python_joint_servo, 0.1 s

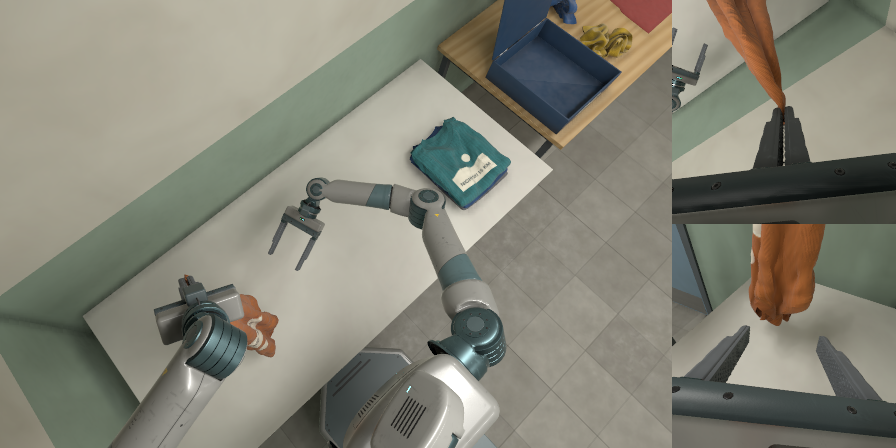R joints 59 35 -71 75 126 -69 -85, 614 -67 1087, -25 83 -50, 96 29 0, 95. L joints 148 37 -98 114 102 -87 -129, 541 153 1631, 67 1 -74, 31 91 29, 4. Torso joints 937. Base. Camera 220 53 2425, 26 -23 -94, -67 -74 -1
right.servo_j([1.025, 0.609, -1.237, 1.310, 2.197, -1.207, -1.488])
right.gripper.move(0.095)
left.servo_j([2.586, 0.639, -1.713, 1.983, 1.779, -1.513, -2.255])
left.gripper.move(0.004)
torso.move(0.937)
base.move(0.000, 0.000, 0.000)

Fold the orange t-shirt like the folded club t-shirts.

right.servo_j([1.037, 0.567, -1.240, 1.243, 2.202, -1.268, -1.533])
left.servo_j([2.591, 0.635, -1.697, 1.987, 1.796, -1.525, -2.312])
left.gripper.move(0.000)
